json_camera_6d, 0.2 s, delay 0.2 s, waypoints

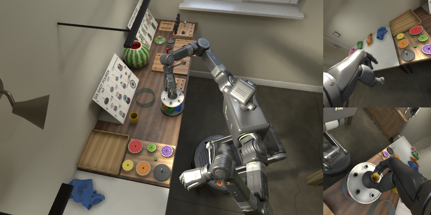R 72 -106 1424, 4 55 83, 15 82 -55, 27, tips 15 25 124, 24 67 125, 6 67 125, -10 40 66, -21 40 59. L 130 333 970, 3 55 83, 99 -12 4, 33, tips 15 -13 125, 15 -80 126, 6 -43 74, -10 -41 66, -22 -39 59. Base. Camera 1314, -3 -55 -83
{"right": {"position": [0.072, -0.106, 1.424], "rotation": [0.988, -0.147, 0.054, 0.152, 0.821, -0.551], "gripper": 0.027, "thumb": [0.015, 0.025, 0.124], "index": [0.024, 0.067, 0.125], "middle": [0.006, 0.067, 0.125], "ring": [-0.010, 0.040, 0.066], "little": [-0.021, 0.040, 0.059]}, "left": {"position": [0.130, 0.333, 0.970], "rotation": [-0.123, -0.824, 0.553, 0.992, -0.118, 0.045], "gripper": 0.033, "thumb": [0.015, -0.013, 0.125], "index": [0.015, -0.080, 0.126], "middle": [0.006, -0.043, 0.074], "ring": [-0.010, -0.041, 0.066], "little": [-0.022, -0.039, 0.059]}, "base": [0.000, 0.000, 0.000]}

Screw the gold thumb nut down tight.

{"right": {"position": [0.073, -0.106, 1.423], "rotation": [0.833, 0.446, -0.328, -0.552, 0.705, -0.445], "gripper": 0.008, "thumb": [0.017, 0.043, 0.119], "index": [0.022, 0.059, 0.123], "middle": [0.006, 0.060, 0.122], "ring": [-0.010, 0.040, 0.063], "little": [-0.021, 0.040, 0.057]}, "left": {"position": [0.130, 0.333, 0.970], "rotation": [-0.118, -0.828, 0.547, 0.993, -0.115, 0.041], "gripper": 0.034, "thumb": [0.015, -0.013, 0.125], "index": [0.015, -0.079, 0.126], "middle": [0.006, -0.043, 0.074], "ring": [-0.010, -0.040, 0.065], "little": [-0.021, -0.039, 0.059]}, "base": [0.000, -0.001, -0.001]}
